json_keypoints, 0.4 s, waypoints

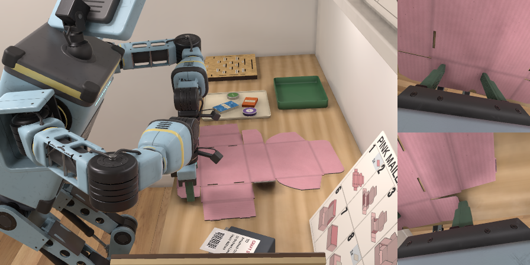R 426 -190 26, 0 -1 -100, 8 -100 1, 0. L 417 32 15, 1 0 -100, 10 -100 0, 83. Base. Camera 576 -1161 764, -10 87 -48, 99 7 -8
{"right": {"points": [425.6, -188.8, 145.6, 425.2, -180.1, 25.5, 426.8, -200.0, 25.8]}, "left": {"points": [415.4, 31.9, 134.7, 421.6, -19.4, 14.7, 411.7, 83.5, 14.7]}, "base": [0.0, 0.0, 0.000]}

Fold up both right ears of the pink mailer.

{"right": {"points": [426.0, -186.3, 147.3, 425.9, -174.5, 27.4, 427.5, -194.5, 27.1]}, "left": {"points": [415.8, 32.9, 119.7, 421.0, -16.8, -0.5, 411.3, 83.2, -0.2]}, "base": [0.0, -0.1, 0.000]}
